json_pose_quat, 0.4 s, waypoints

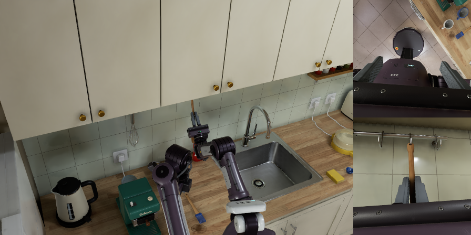R 474 -759 402, 49 -62 61, -81 -59 6, 10. L 306 -38 556, 0 0 -100, 0 -100 0, 110. Camera 51 702 1489, 27 -76 -59, -94 -35 2
{"right": {"position": [0.474, -0.759, 0.402], "rotation": [0.418, 0.403, -0.177, 0.794], "gripper": 0.010}, "left": {"position": [0.306, -0.038, 0.556], "rotation": [0.001, -1.000, 0.000, 0.001], "gripper": 0.110}}

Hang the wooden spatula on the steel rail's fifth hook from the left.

{"right": {"position": [0.481, -0.768, 0.397], "rotation": [0.424, 0.371, -0.166, 0.809], "gripper": 0.032}, "left": {"position": [0.306, -0.037, 0.556]}}
